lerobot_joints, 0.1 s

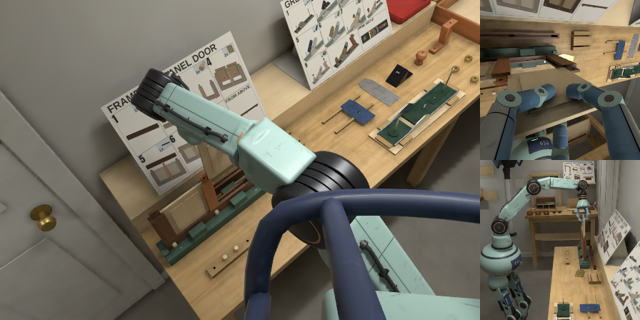R joints -29 37 59 -27 83 132, 585 198 1187, 18 -38 -91, -19 -92 34, 17, tips 0 -16 146, 14 9 147, -14 8 148. Torso joints 322. Base. Camera 26 263 1890, 56 -11 -82, -32 -94 -10
{"j1.pos": -29.1, "j2.pos": 36.7, "j3.pos": 58.9, "j4.pos": -26.8, "j5.pos": 83.1, "j6.pos": 131.9, "grip.pos": 12, "thumb_x.pos": 0.0, "thumb_y.pos": -15.7, "thumb_z.pos": 146.4, "index_x.pos": 14.5, "index_y.pos": 9.3, "index_z.pos": 146.6, "middle_x.pos": -14.0, "middle_y.pos": 8.5, "middle_z.pos": 148.1, "t1.pos": 321.8, "forward.pos": 0.0, "left.pos": 0.0, "turn_left.pos": 0.0}

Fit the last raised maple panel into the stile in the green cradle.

{"j1.pos": -29.1, "j2.pos": 37.0, "j3.pos": 61.9, "j4.pos": -27.1, "j5.pos": 80.3, "j6.pos": 133.4, "grip.pos": 2, "thumb_x.pos": 0.0, "thumb_y.pos": -12.8, "thumb_z.pos": 145.2, "index_x.pos": 10.9, "index_y.pos": 9.7, "index_z.pos": 145.5, "middle_x.pos": -5.8, "middle_y.pos": 3.4, "middle_z.pos": 144.3, "t1.pos": 321.8, "forward.pos": 0.0, "left.pos": 0.1, "turn_left.pos": 0.0}
